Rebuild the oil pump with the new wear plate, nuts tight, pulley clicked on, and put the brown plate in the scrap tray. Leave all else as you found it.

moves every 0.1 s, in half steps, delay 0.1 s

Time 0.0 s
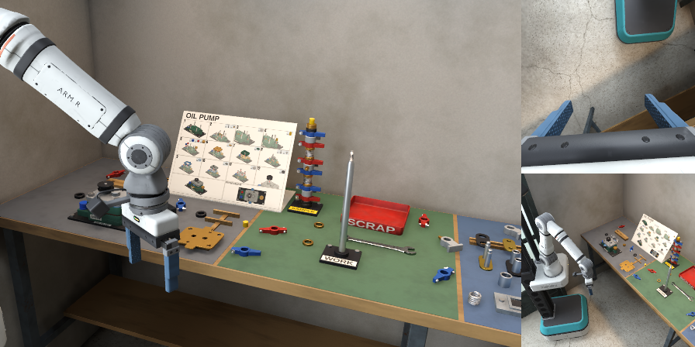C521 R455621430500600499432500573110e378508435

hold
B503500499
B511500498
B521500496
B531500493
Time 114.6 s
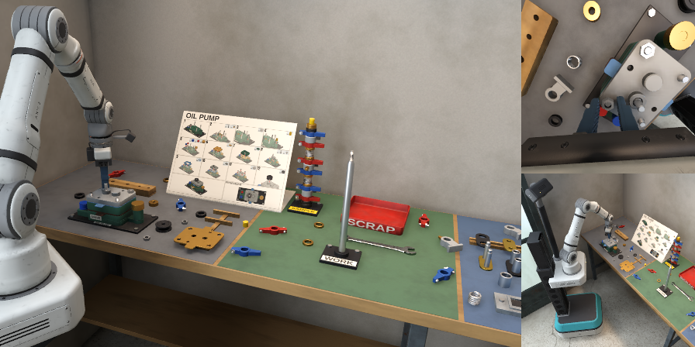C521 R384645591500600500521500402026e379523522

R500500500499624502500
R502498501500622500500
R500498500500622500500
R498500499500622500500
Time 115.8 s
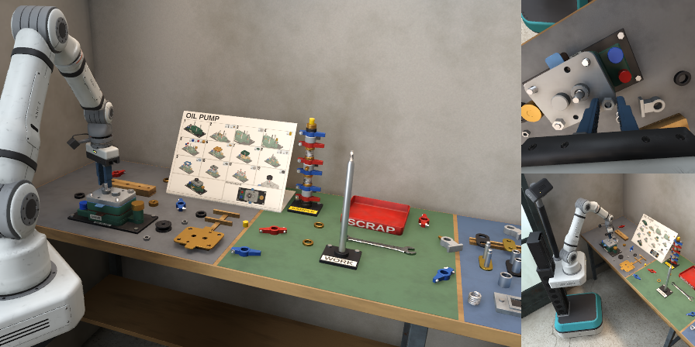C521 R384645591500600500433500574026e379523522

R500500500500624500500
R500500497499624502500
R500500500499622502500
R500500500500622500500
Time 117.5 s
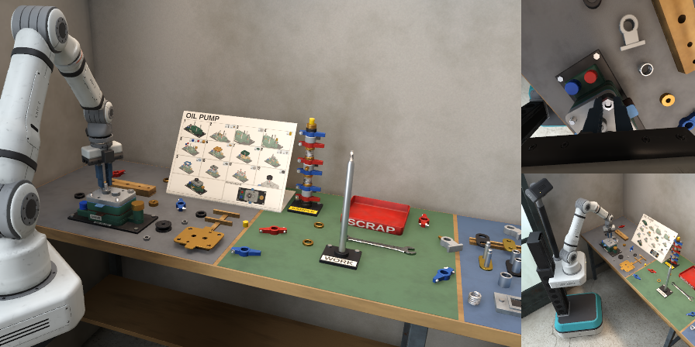C521 R384645591500600500571500570016e379523522

R501500498500408500500
R501500498500384500500
R501500498500378500500
R501500498501378498500
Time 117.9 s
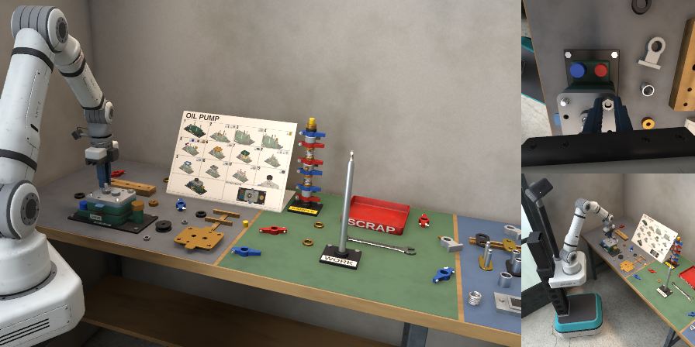C521 R384645591500600500515500599016e379523522

R500500500501378498500
R500500500501378498500
R500500500500378500500
R500500500501380498500
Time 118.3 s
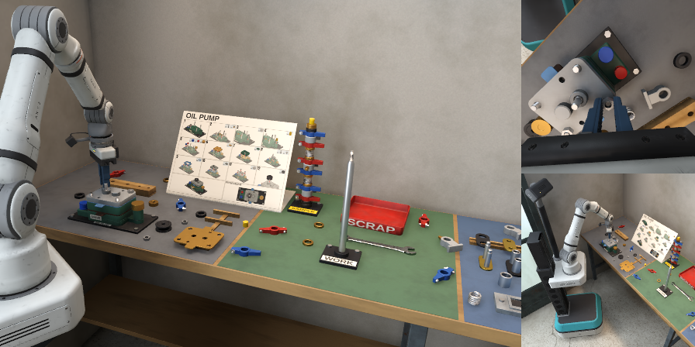C521 R384645591500600500435500576016e379523522

R500500500501380498500
R500500500501378498500
R500500500500378500500
R500500500500378500500
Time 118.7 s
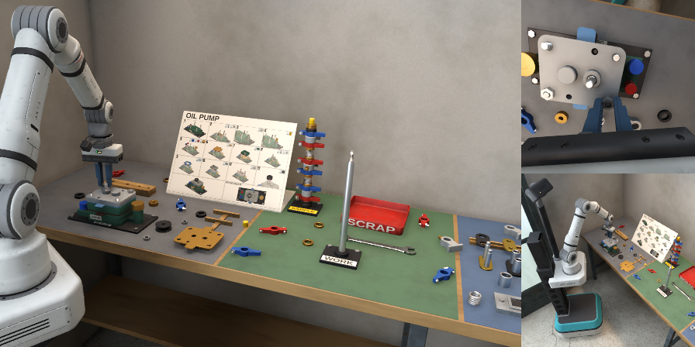C521 R384645591500600500400500499016e379523522

R500500500501380498500
R500500500501380498500
R500500500501378498500
R500500500503378500500
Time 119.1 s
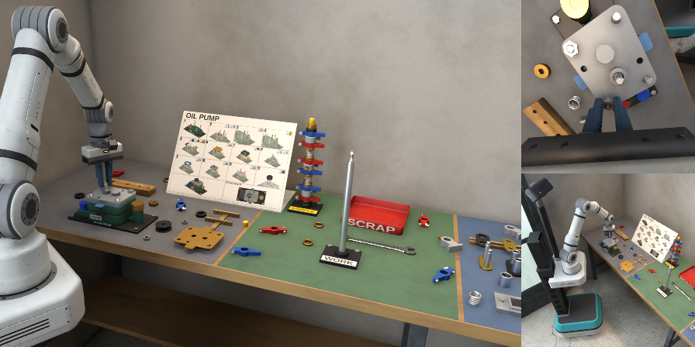C521 R384645591500600500435500424016e379523522

R500500500502378501500
R500500500501380498500
R500500500501380498500
R500500500502378501500
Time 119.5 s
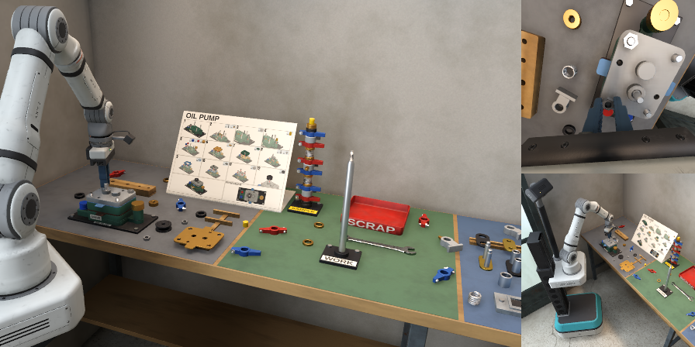C521 R384645591500600500516500401016e379523522

R500500500502386501500
R500496500500426500500
R500494500
hold
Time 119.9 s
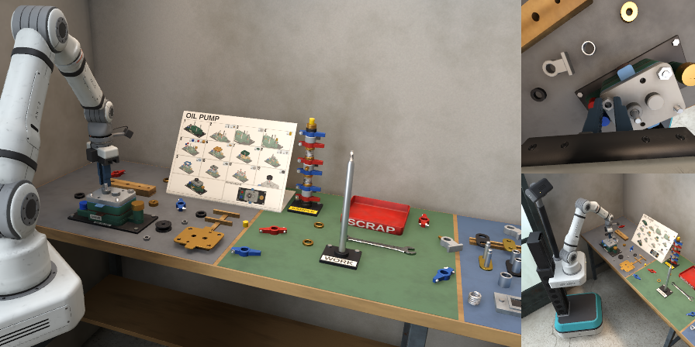C521 R384644591500600500572500431016e379523522

hold
hold
R500484500
R501470498
R507462497500510500500
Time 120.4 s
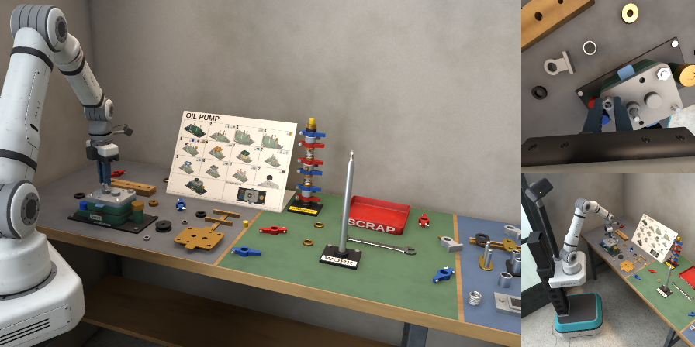C521 R384642591500600500572500431016e379522522

R517470497500524500500
R535484495500546500500
R552498492500566500500
R567506491500588500500
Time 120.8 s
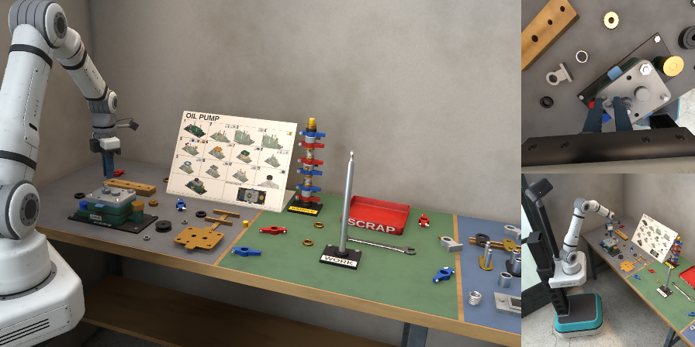C521 R389637590500600500554500416016e380520518

R576508489500602500500
R581508488500606500500
R581508486498608499500
R581508486498608499500
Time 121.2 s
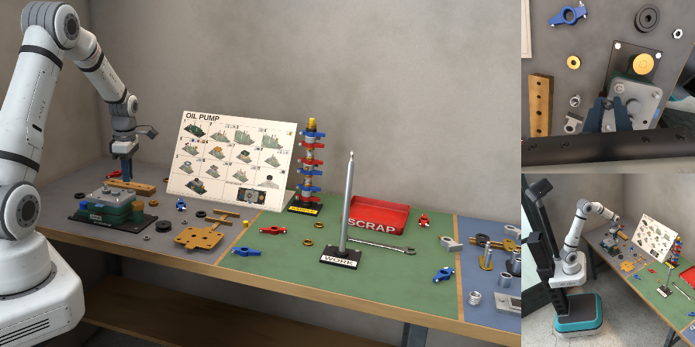C521 R405639588499600500486500401016e387520518

R581508488498608499500
R581508488500608500500
R580510487500608500500
R577510488500606500500
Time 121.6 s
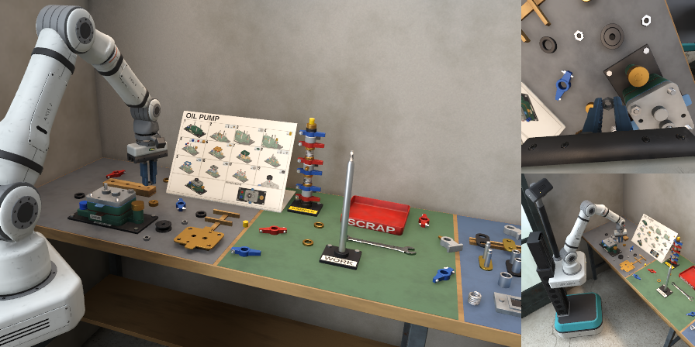C521 R421641585500600500420500439016e395522518

R574514488500600500500
R563536490500584500500
R549562493498564499500
R527582497498536499500
